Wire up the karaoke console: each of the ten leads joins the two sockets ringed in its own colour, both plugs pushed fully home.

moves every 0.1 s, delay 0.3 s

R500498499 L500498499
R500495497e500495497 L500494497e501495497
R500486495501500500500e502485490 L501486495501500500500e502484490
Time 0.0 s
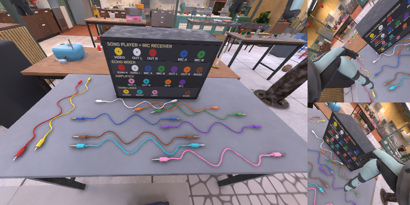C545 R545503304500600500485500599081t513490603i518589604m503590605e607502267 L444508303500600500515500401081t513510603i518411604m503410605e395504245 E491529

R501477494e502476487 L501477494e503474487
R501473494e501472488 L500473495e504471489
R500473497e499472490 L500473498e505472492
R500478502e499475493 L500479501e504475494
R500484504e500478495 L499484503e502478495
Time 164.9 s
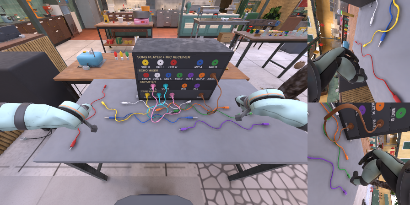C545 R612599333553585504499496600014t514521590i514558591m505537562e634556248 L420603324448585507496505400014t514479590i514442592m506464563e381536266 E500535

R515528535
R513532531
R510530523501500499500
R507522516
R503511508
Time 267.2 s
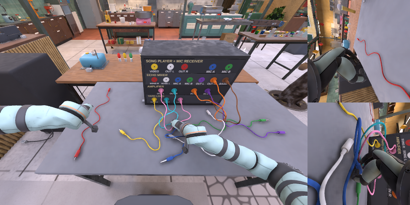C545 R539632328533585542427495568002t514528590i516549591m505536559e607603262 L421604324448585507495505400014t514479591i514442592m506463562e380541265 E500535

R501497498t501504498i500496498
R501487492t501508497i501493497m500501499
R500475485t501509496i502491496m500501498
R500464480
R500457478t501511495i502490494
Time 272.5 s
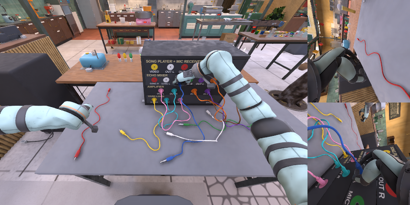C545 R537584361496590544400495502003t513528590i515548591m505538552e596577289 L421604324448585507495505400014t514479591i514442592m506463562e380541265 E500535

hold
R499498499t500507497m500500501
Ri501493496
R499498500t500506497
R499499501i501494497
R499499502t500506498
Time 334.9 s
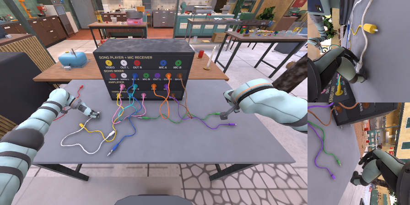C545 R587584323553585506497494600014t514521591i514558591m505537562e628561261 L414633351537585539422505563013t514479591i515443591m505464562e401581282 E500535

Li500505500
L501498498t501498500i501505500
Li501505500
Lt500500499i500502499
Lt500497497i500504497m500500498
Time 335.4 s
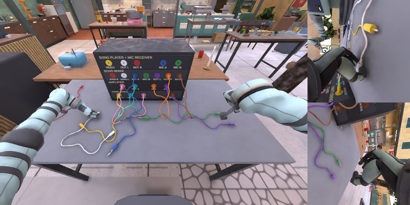C545 R587584323553585506497494600014t514521591i514558591m505537562e628561261 L414633351536585539422505563005t514474591i515449592m505464562e401581282 E500535

Lt500494496i501506496m500500497
hold
Lt501492497i501507497m500500497
Lm500500497
hold
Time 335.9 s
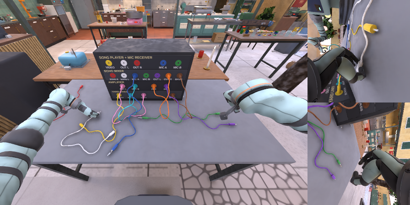C545 R587584323553585506497494600014t514521591i514558591m505537562e628561261 L414633351536585539422505562004t514474590i515451591m505464560e401581282 E500535

Lm500500497
hold
hold
Lm500499498
hold
hold
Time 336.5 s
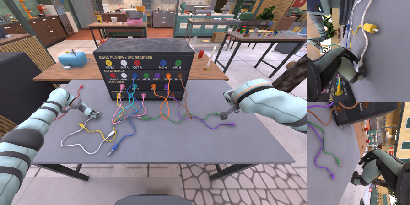C545 R587584323553585506497494600014t514521591i514558591m505537562e628561261 L414633351536585539422505563004t514474590i515451592m505464555e401581282 E500535

L501486491t502487494i503512493e488506487
L500473482t503481490i504517488
L499463475t503481489
L502457472500499499500t502480489i504519487
L509454474500497499500
L517453479499494499500
L526455486499490499500
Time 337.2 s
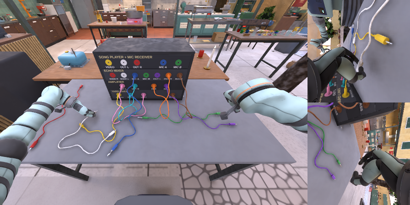C545 R587584323553585506497494600014t514521591i514558591m505537562e628561261 L414623344536585539422504562004t515473590i515451592m505463553e391582272 E500535

L532457493500488499500
L536458500500486499500
L539461505500485499500
L541467514500484499500
L542472522500483499500
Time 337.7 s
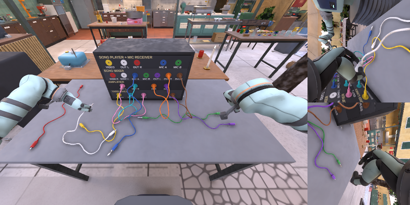C545 R587584323553585506497494600014t514521591i514558591m505537562e628561261 L424599336529585544414504550002t513472590i516452592m505463553e380576261 E500535

L541479529500484499500
L539485534501485499500
L538488537501485499500
L535490537501485499500
L525495534501489499500
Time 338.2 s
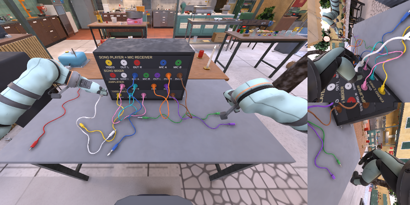C545 R587584323553584506497494600014t514521591i514558591m505537562e628561261 L445584346515585550403504522002t513472590i516452592m505463553e385571271 E500535

L514500531501494500500
L506503528t505481490i504518486m500499499
L502505524
L500503514
hold
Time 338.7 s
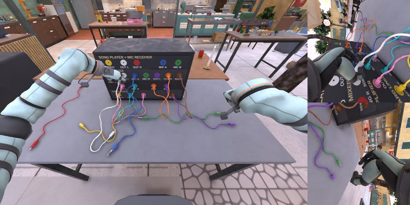C545 R587584323553585506497494600014t514521591i514558591m505537562e628561261 L460581365505585552400505501002t513472590i516452592m505463553e400569286 E500535

hold
hold
hold
hold
L500499500
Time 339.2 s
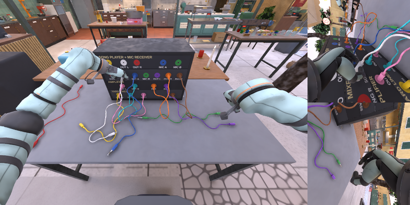C545 R587584323553585506497494600014t514521591i514558591m505537562e628561261 L461583372504585553400505501003t514472590i515452592m505462552e405569289 E500535

L499499500
hold
hold
hold
hold
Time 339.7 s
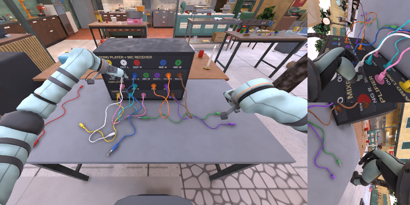C545 R587584323553585506497494600014t514521591i514558591m505537562e628561261 L460583372504585553400505501003t514472590i515452592m505462552e405569290 E500535

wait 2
L500499500498500500500
L500500502496500500500
L500501502496500500500
L500501502496500500500
L500500502496500500500
L500500502496500500500
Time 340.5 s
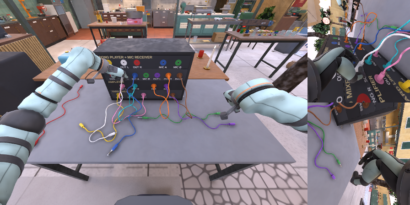C545 R587584323553585506497494600014t514521591i514558591m505537562e628561261 L460583373504586550400505500003t514472590i515452592m505462552e407568291 E500535

hold
L500499499499499500500
hold
L500498499500500500500
hold
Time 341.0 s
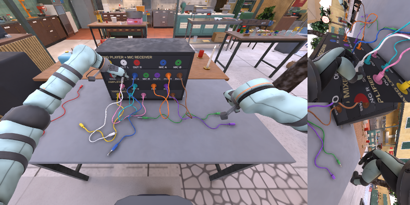C545 R587584323553585506497494600014t514521591i514558591m505537562e628561261 L460584374504590544400505500003t514472590i515452592m505462552e410566293 E500535

hold
hold
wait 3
L499498500
L499498502
L500498503
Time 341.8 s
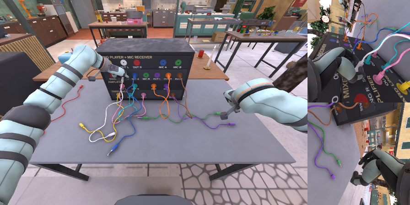C545 R587584323553585506497494600014t514521591i514558591m505537562e628561261 L461585374504590544400505500003t514472590i515452592m505462552e410566293 E500535

L500497502
L499495502
L499495501
Lt504482490i505519485
hold
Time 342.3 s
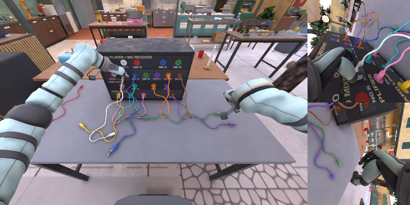C545 R587584323553585506497494600014t514521591i514558591m505537562e628561261 L460584376504590544400505500003t514472590i515452592m505462552e411565294 E500535

L499498500
hold
hold
hold
hold
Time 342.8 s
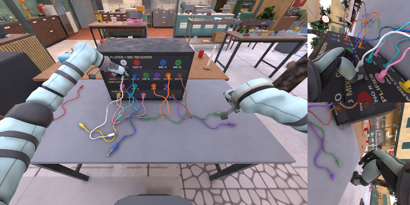C545 R587584323553585506497494600014t514521591i514558591m505537562e628561261 L461583377504590544400505500003t516472590i515452592m505462552e412565294 E500535

hold
hold
hold
hold
hold
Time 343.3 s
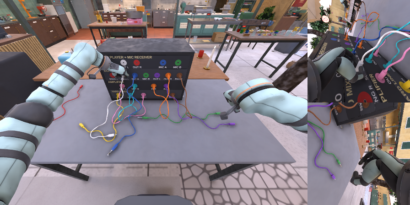C545 R587584323553585506497494600014t514521591i514558591m505537562e628561261 L461583377504590544400505500003t516472590i515452592m505462552e412564294 E500535

hold
hold
hold
L498498499
L497497500t503478488i506521481
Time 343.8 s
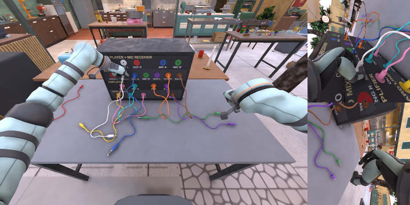C545 R587584323553585506497494600014t514521591i514558591m505537562e628561261 L461583377504590544400505500003t516472590i515452592m505462552e412564294 E500535

L497497502t503478487i506522480
L497498503
L497498504
L497499505t502478487
L497499505
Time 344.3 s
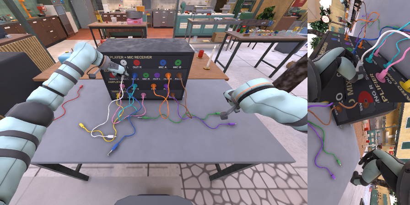C545 R587584323553585506497494600014t514521591i514558591m505537562e628561261 L460583377504590544400505500003t516472590i515452592m505462552e412564295 E500535

L497498505
L496498506
L496499507
L496499508
L496499508t500477485i505522482
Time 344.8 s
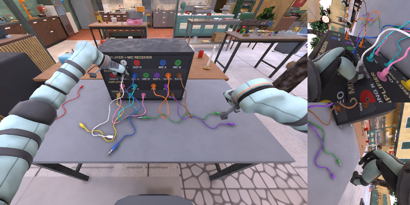C545 R587584323553585506497494600014t514521591i514558591m505537562e628561262 L460583380504590544400505500003t517472590i516452592m505462552e415563297 E500535

L496499507
L496498507
hold
L496499507
hold
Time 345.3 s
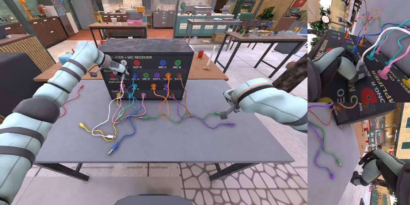C545 R587584324553585506497494600014t514521591i514558591m505537562e628561263 L460583382504590544400505501002t518471590i516451592m505462552e417562298 E500535

hold
L497498502t499483490i503519487
L498499498t500494497i501507496
L498499498t500501500i500500499
Li500499500
Lt500502500i500498500
